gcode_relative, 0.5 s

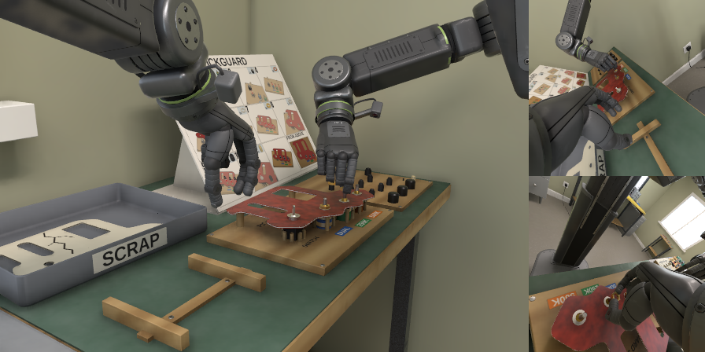R 445 -75 44, -5 4 -100, -79 61 7, 4, tips 15 26 90, 15 48 92, 5 38 52, -9 36 47, -18 35 42. L 383 178 108, 0 0 -100, -38 92 0, 40, tips 13 -13 104, 20 -66 105, 6 -65 105, -8 -34 56, -18 -33 50. Base. Camera -68 461 273, 78 -57 -26, -59 -81 1

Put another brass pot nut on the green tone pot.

T1 G91 G1 X0.5 Y-0.3 Z-10.9 A0.0 B0.0 C0.0 S0.0
T2 G91 G1 X0.0 Y0.0 Z0.0 A0.0 B0.0 C0.0 S39.4
